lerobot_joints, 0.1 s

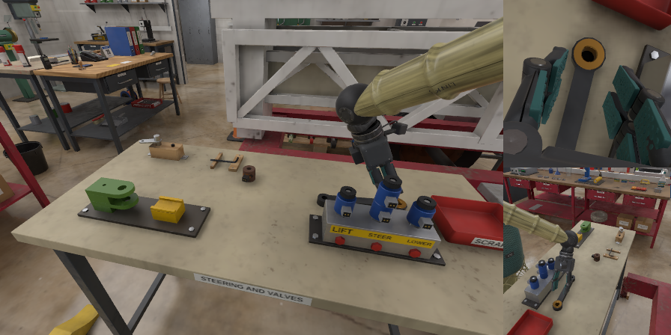R joints 143 6 42 101 120 76 134, 716 -42 963, 17 -48 -86, -94 -34 0, 49. Torso joints 455. Camera 130 41 1324, 75 38 -54, 46 -89 0
{"j1.pos": 142.6, "j2.pos": 6.3, "j3.pos": 41.7, "j4.pos": 101.5, "j5.pos": 120.1, "j6.pos": 76.3, "j7.pos": 133.5, "grip.pos": 44, "t1.pos": 454.9}

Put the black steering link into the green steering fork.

{"j1.pos": 142.4, "j2.pos": 6.1, "j3.pos": 41.8, "j4.pos": 101.4, "j5.pos": 120.2, "j6.pos": 76.2, "j7.pos": 133.8, "grip.pos": 44, "t1.pos": 454.9}
